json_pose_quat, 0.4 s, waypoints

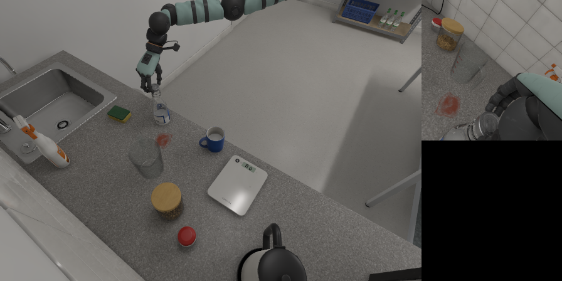R 605 -397 1127, 0 0 -100, 99 10 0, 37, tips 15 20 124, 23 71 126, 5 73 125, -12 42 56, -28 39 51. Base. Camera 1064 196 1758, -48 -32 -82, -57 82 1
{"arm": {"position": [0.605, -0.397, 1.127], "rotation": [0.003, 0.669, 0.743, 0.000], "gripper": 0.037, "thumb": [0.015, 0.020, 0.124], "index": [0.023, 0.071, 0.126], "middle": [0.005, 0.073, 0.125], "ring": [-0.012, 0.042, 0.056], "little": [-0.028, 0.039, 0.051]}, "base": [0.000, 0.000, 0.000]}

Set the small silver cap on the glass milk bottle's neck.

{"arm": {"position": [0.604, -0.395, 1.114], "rotation": [0.003, 0.670, 0.742, 0.000], "gripper": 0.022, "thumb": [0.016, 0.034, 0.121], "index": [0.022, 0.064, 0.124], "middle": [0.005, 0.066, 0.124], "ring": [-0.012, 0.043, 0.056], "little": [-0.028, 0.040, 0.051]}}
